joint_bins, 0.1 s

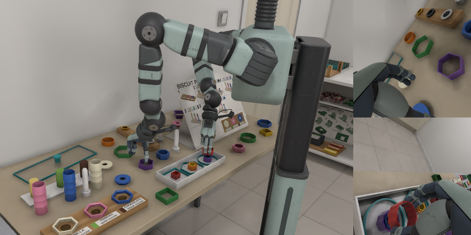R joints 79 36 35 135 -3 32 -128, 197 -57 61, 1 1 -100, 1 100 1, 40, tips 13 10 104, 20 62 105, 5 62 105, -9 36 47. L joints 111 8 3 118 -23 33 -51, 426 131 90, -1 0 -100, -82 57 1, 66, tips 13 0 105, 20 -79 105, 5 -79 105, -8 -34 55. Torso joints 804. Base. Camera 106 1165 681, 17 -91 -38, -98 -20 5

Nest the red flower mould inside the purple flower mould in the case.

125 130 127 127 124 127 120 78 128 128 128 128 128 128 128 128 128 128 128 128 128 128 128 128 128 128 128 209 128 128 128 128 128 128 128 128 128 128 128 128 128 128 128 128
